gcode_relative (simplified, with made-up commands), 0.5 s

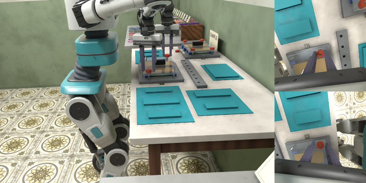R 287 -106 68, 0 0 -100, -96 30 0, 41. L 405 146 69, 0 0 -100, 100 -8 0, 28. Base. Camera 247 -1225 437, -2 92 -40, 100 0 -5

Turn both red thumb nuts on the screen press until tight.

T1 G91 G1 X0.4 Y0.0 Z-0.2 A0.0 B0.0 C-6.0 S22.4
T2 G91 G1 X0.0 Y0.0 Z0.0 A0.0 B0.0 C-6.0 S21.7
